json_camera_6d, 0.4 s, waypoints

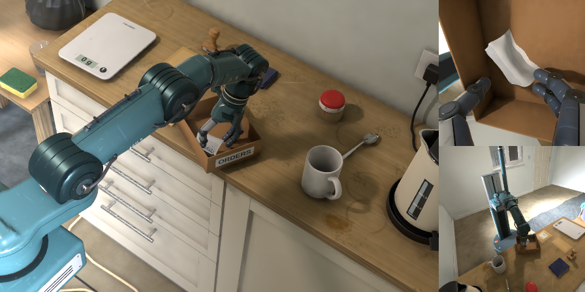R -8 -11 1570, -30 71 64, 84 -11 53, 49, tips 0 -32 122, 10 31 123, -10 31 123. Camera 2067, 5 -65 -76
{"arm": {"position": [-0.008, -0.011, 1.570], "rotation": [-0.445, -0.695, 0.564, 0.842, -0.112, 0.527], "gripper": 0.049, "thumb": [0.000, -0.032, 0.122], "index": [0.010, 0.031, 0.123], "middle": [-0.010, 0.031, 0.123]}}

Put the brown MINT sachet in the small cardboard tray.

{"arm": {"position": [0.004, -0.044, 1.547], "rotation": [-0.457, -0.692, 0.559, 0.838, -0.125, 0.531], "gripper": 0.049, "thumb": [0.000, -0.032, 0.122], "index": [0.010, 0.031, 0.123], "middle": [-0.010, 0.031, 0.123]}}
